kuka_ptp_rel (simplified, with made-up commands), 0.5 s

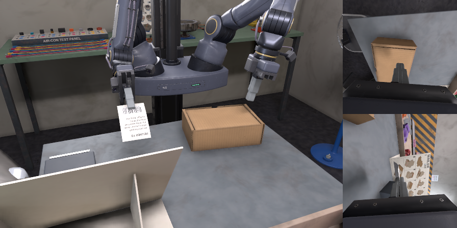R joints -29 42 -50 131 -19 -59 -73, 532 -247 154, 93 4 -36, 36 1 93, 0. L joints 21 46 45 86 138 -64 -58, 533 123 146, 4 -24 -97, 100 -5 5, 0. Torso joints 528. Base. Camera 1225 -286 495, -86 19 -47, 22 97 -1

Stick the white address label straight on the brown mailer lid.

R: PTP_REL {A1 -23.05, A2 5.29, A3 3.96, A4 1.40, A5 29.63, A6 11.14, A7 -5.88}
